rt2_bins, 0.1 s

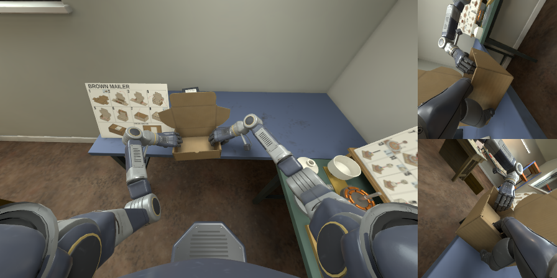R 548 -47 805, 19 18 -96, -9 98 17, 20, tips 15 32 123, 21 66 124, 4 66 124, -13 67 122, -27 68 110. L 548 179 801, 49 -16 -86, 8 99 -14, 4, tips 16 -37 124, 21 -56 124, 3 -54 125, -12 -55 121, -27 -57 108. Base. Head 0 53. Camera 103 -2 1433, 61 0 -79, 0 -100 0

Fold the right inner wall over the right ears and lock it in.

0 128 127 128 131 128 127 243 128 128 128 128 128 128 128 127 128 128 128 128 128 128 128 128 128 128 128 128 128 255 128 128 128 128 128 128 128 128 128 128 128 128 128 128 128 128 128 128 128 128
